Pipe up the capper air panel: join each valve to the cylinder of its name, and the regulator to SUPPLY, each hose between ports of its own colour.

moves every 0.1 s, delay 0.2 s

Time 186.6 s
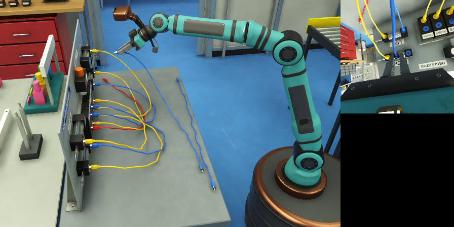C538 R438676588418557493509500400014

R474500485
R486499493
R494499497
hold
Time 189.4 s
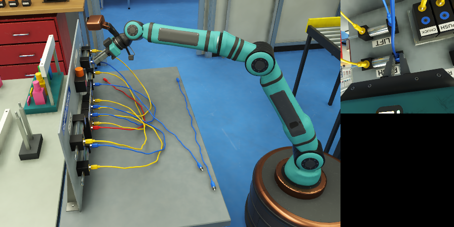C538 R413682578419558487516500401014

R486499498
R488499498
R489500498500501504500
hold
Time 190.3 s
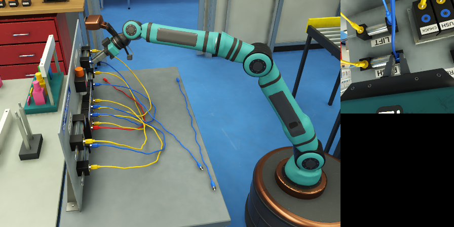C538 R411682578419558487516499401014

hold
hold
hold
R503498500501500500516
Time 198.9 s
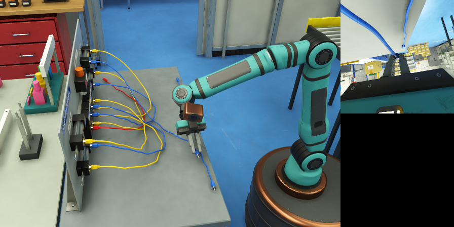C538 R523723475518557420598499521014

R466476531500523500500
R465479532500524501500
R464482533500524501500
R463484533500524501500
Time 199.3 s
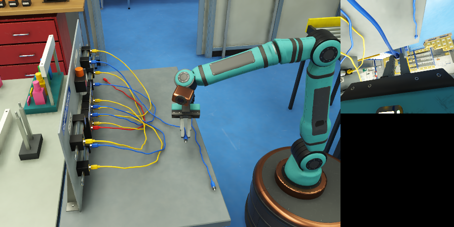C538 R512713485496557418600499494014

R462485533500524501500
R462486533500524501500
R462487532500524501500
R461488532501524501500
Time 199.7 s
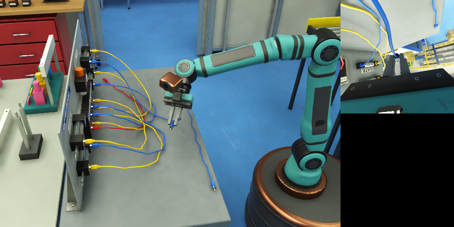C538 R498707497472557423594499465014

R460489532501524500500
R460489532501524501500
R460491532500523501500
R460491531500524501500
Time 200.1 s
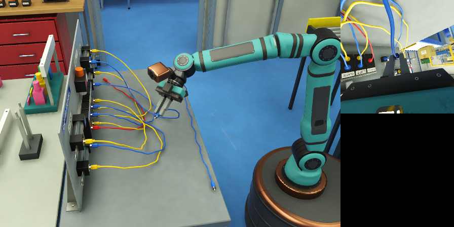C538 R484703508451557434580499440014

R459492531501524500500
R459492530501524501500
R458493529501524501500
R457494528500523501500
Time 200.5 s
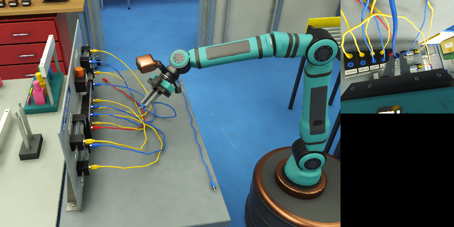C538 R470700520435557451560499420014

R456495527501523501500
R453497526501521500500
R451498525501519501500
R449501522500514501500
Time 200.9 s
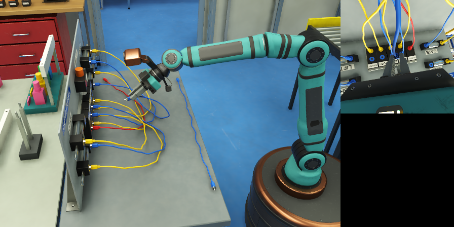C538 R455698530423557471535499406014

R451503518500508501500
R459504513501504500500
R470503508
R484501503
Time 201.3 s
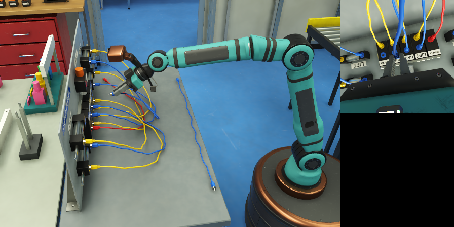C538 R437698538419557486517499401014

R493499501500500501500
hold
hold
hold
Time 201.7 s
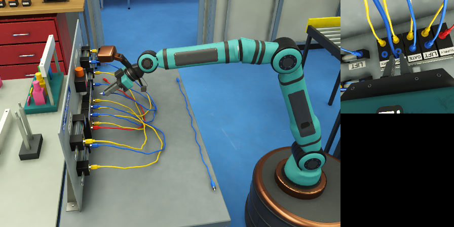C538 R428699540419557487516500401014

hold
hold
R501499500
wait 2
R499501499
R497504498
R490511498
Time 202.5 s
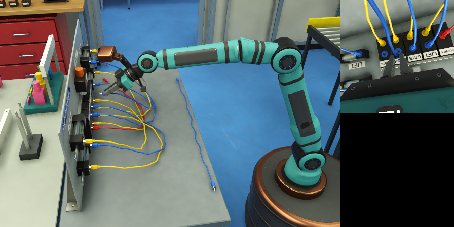C538 R428699540419557487516500401014

R485516497
R482515497
R483510497
R486503498
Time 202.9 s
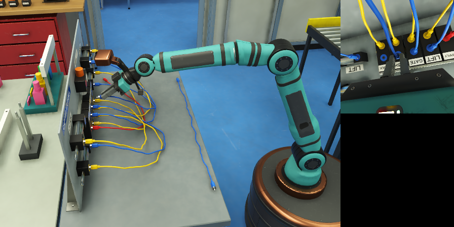C538 R424704539419557487516500401014

R489501499
R490499499
R490499498500500502500
R487499498
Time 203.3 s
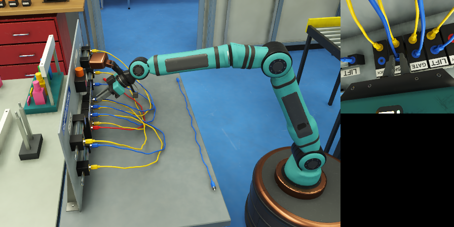C538 R419706538419558487516500401014

R485500498499500503500
R484500498
R486500498
R488500498500500504500
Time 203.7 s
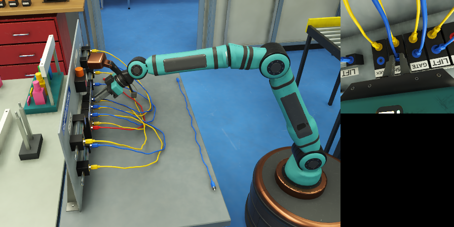C538 R418706538420558487516500401014

hold
hold
hold
R496500499500500502500
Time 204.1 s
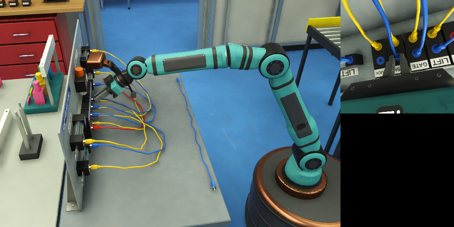C538 R417706538420558487516499401014

R502499500500500501500
R504499501
hold
hold
hold
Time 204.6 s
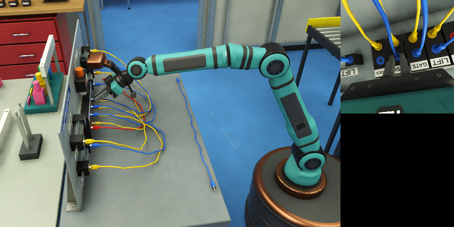C538 R417706538419557487516500401014

R503499500500500500516
hold
hold
hold
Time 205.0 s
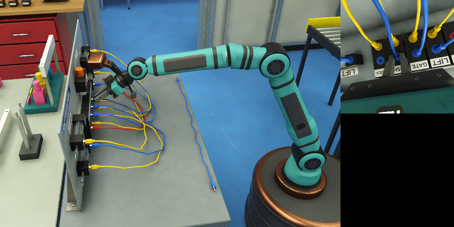C538 R418706538419557487516500401027

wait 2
R502498501
R503497501
R508494501
R515491502
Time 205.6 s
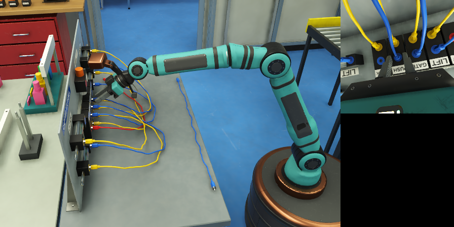C538 R418706538419557487516500401030

R527486501500499500500
R537482499500497500500
R547480493500492500500
R552481486500487500500
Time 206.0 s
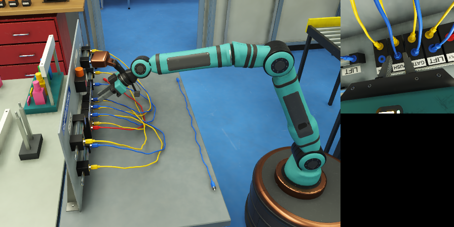C538 R423704538419557486516500401030

R556485477500483500500
R557489469500480499500
R557494464500478499500
R556497461500477499500
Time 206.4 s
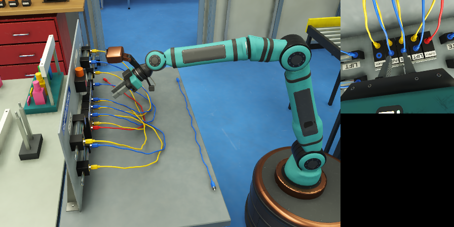C538 R440698534421557476529500404030

R555499458500477500500
R554500457500477500500
R553502456499477500500
R553504456499477499500
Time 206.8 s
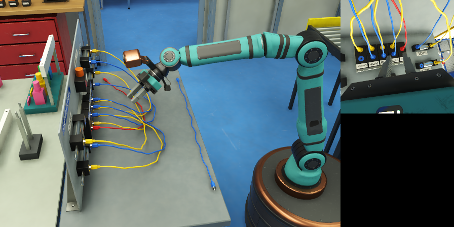C538 R460697521430557457553501415030

R552505455499477499500
R552506454500476499500
R551506454500476499500
R551508454500477499500
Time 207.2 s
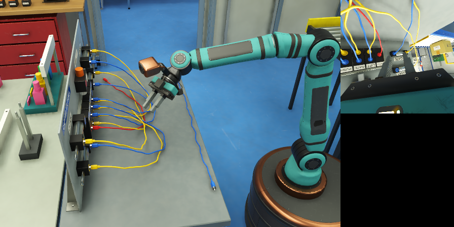C538 R478698505445557439574500433030

R550508454500477499500
R550509453500477499500
R549510453500476499500
R549512453499477499500
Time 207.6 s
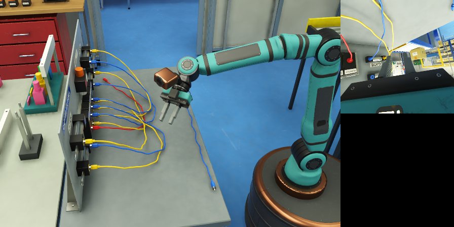C538 R496701489463557427590501456030

R549513453499477499500
R549514453500477499500
R548516454500477500500
R546518455500478500500
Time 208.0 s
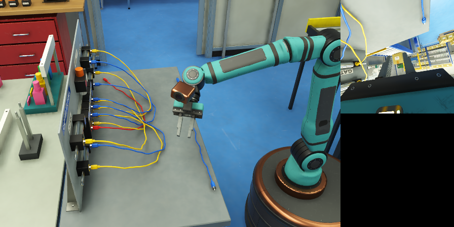C538 R513705472485557419598500482030

R544523457500482499500
R540526461500487499500
R532526470500492499500
R523523480
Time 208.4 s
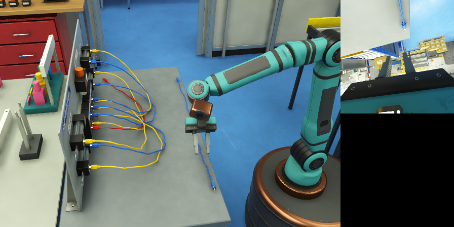C538 R529712456506558418600501508030

R513516489
R506508495500499500500
R502502499
R501500500
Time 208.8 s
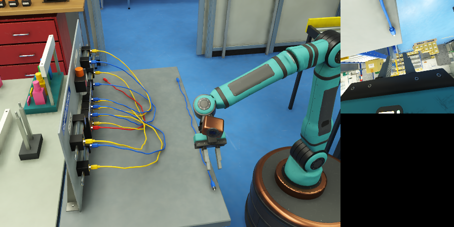C538 R538720447512558419599500514030

hold
hold
hold
R501501502500500500497
R501505502
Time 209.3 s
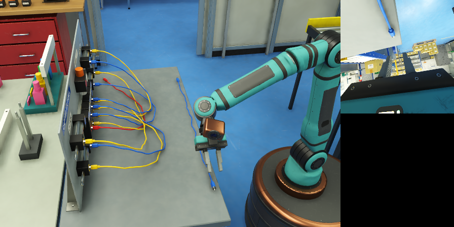C538 R538721447512558419599500515030

R500516501
R500526500
R500533500
R501532500
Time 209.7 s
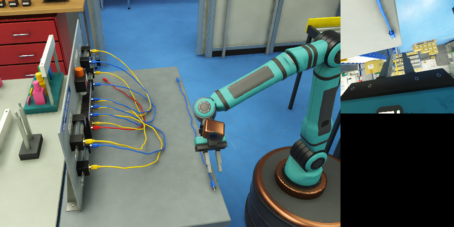C538 R538724447512558419599500515027

R502526501500501500500
R501519501
R501512501
R501506501
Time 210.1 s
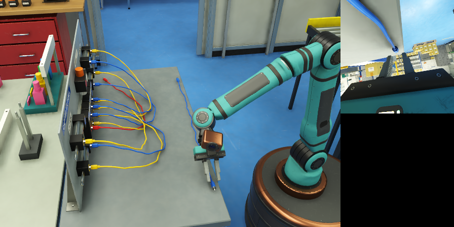C538 R538735447512558419599500515027

hold
R501499501
R501499501500500500473
hold
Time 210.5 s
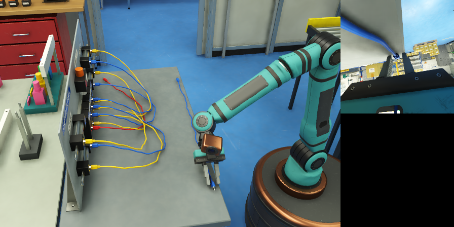C538 R538739447512558419599500514027

hold
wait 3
R501497501
R501496501
R500489501
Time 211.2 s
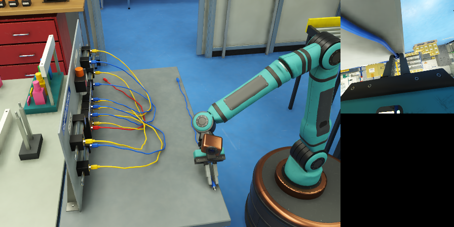C538 R538739447512558419599500514014

R500481501499502500500
R497469502499506500500
R494459504500511500500
R486453506500516501500
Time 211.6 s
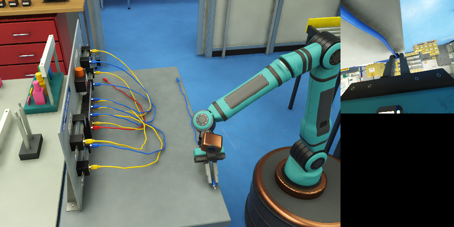C538 R538736447512557419599499514014

R479451509500520501500
R471453511500523501500
R466456513500524501500
R462459515500524501500
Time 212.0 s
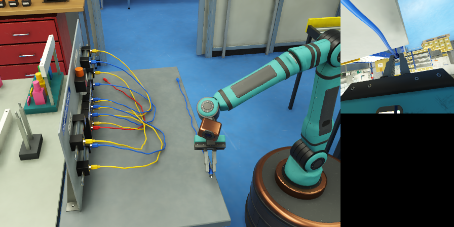C538 R534721449498558418600499497014

R459462516499524501500
R457464516499524501500
R455466516500524501500
R454468517500524501500
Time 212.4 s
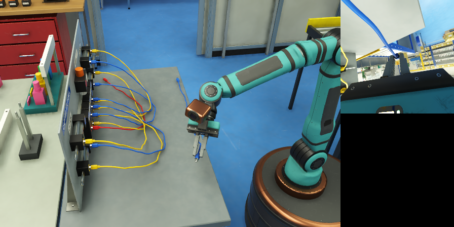C538 R520707453474558422595499468014

R453470517500524501500
R452471517500524501500
R451472516500525501500
R451473516500525501500
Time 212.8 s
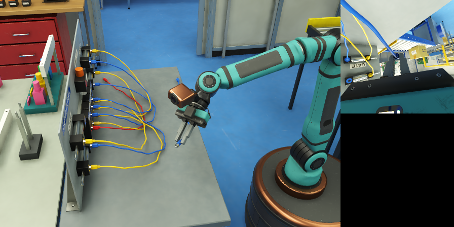C538 R504696459453557433582499443014

R450475516500524501500
R450476515500524501500
R449477515500524501500
R448479514501524500500
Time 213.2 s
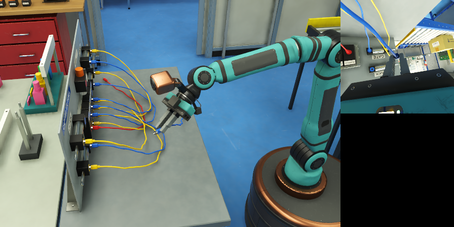C538 R487686465436557449562499421014

R447480513501524501500
R445482513501523501500
R444485512500520501500
R443489510500515501500
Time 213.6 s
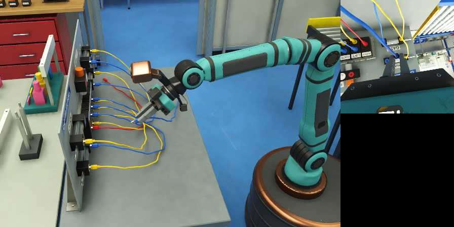C538 R468679469424558470537499407014

R445494508500510501500
R456497505
R469499503
R484499502
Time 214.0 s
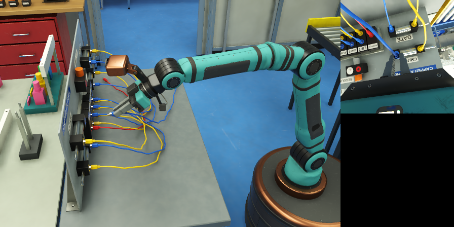C538 R448675472420558485518499402014

R493499501
R498498500500500500500
R500498500
hold
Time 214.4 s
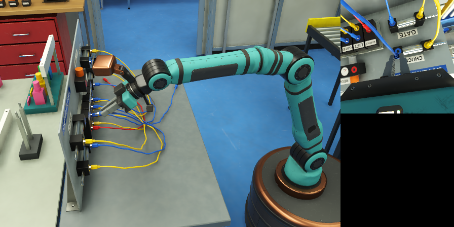C538 R439675473419557487516500401014

hold
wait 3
R500501501
R497504500
R491510499
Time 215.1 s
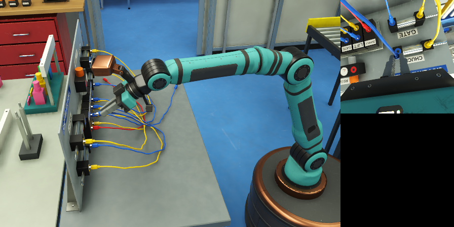C538 R439675473419557487516500401014

R485515498
R482515498
R483510499
R487504499
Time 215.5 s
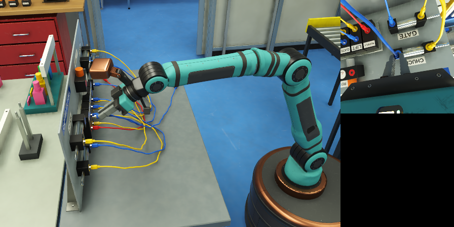C538 R436679472419557487516500401014

R489500499
R490498499500500501500
R490498499
R488499499500500503500
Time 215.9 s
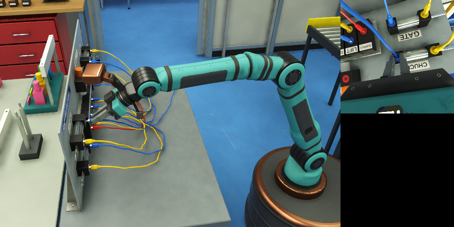C538 R430682472419557487516500401014

R486499498
R485499498
R487499498
R489500499
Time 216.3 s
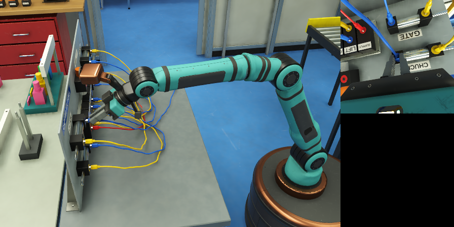C538 R429682471419558487516500401014

hold
hold
R497500500499500503500
R503499501499500502500
R504499501
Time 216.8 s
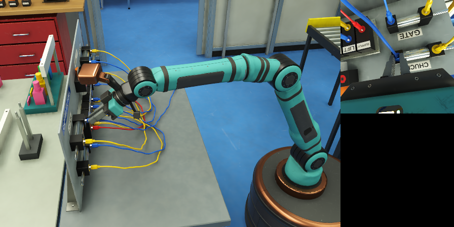C538 R428682471420558487516500401014

R504499501500500500500
hold
hold
hold
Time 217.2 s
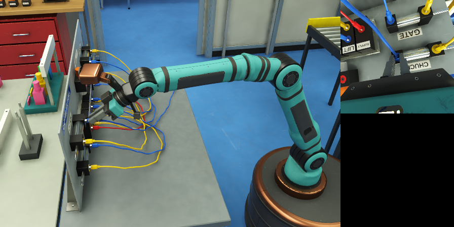C538 R428682471419557487516500401014

R503498502500500499516
hold
hold
R502498501
hold
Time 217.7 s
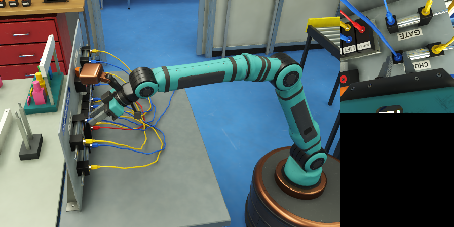C538 R429682471419557487516500401030

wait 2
R502498501
R504497501
R509494502
R516490504
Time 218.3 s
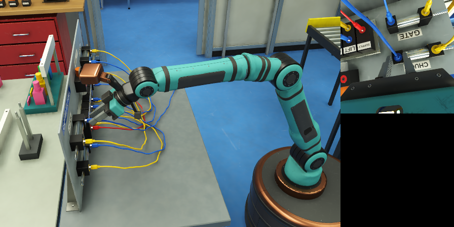C538 R429682471419558487516500401030

R525485508500501501500
R533482514500503500500
R540479522500508500500
R542480531500513500500
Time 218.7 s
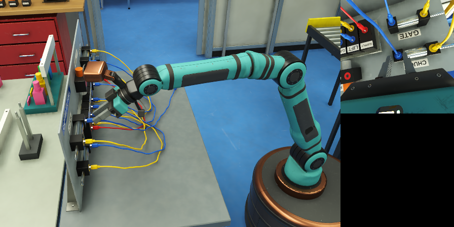C538 R433680472419557487515500401030

R540484539500518500500
R537489545500520500500
R534494549500522500500
R533497552501523500500
